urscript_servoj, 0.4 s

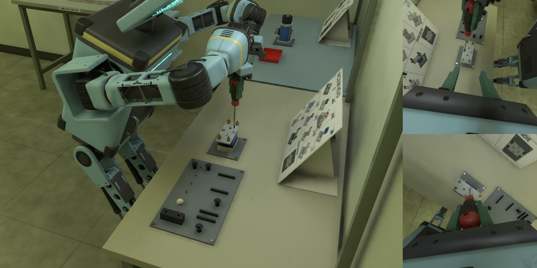R joints 128 9 -85 96 106 -93 40, 415 36 243, 0 5 -100, 74 -67 -3, 33. L joints 116 72 -76 123 126 -71 -39, 388 205 263, 0 -66 -75, -100 0 0, 46. Torso joints 440. Base. Camera 694 -1068 856, -28 77 -57, 94 35 1
servoj([2.2260, 0.1644, -1.4832, 1.6727, 1.8431, -1.6249, 0.6955]) # right
rq_move(180) # right
servoj([2.0215, 1.2574, -1.3205, 2.1431, 2.2000, -1.2361, -0.6816]) # left
rq_move(147) # left
set_torso([0.440])
set_base([0.000, 0.000, 0.0000])

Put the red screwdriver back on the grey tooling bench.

servoj([2.2092, 0.3253, -1.4489, 1.8286, 1.8586, -1.4401, 1.3798]) # right
rq_move(254) # right
servoj([2.0224, 1.2583, -1.3196, 2.1435, 2.2010, -1.2370, -0.6816]) # left
set_base([0.000, 0.000, -0.0003])
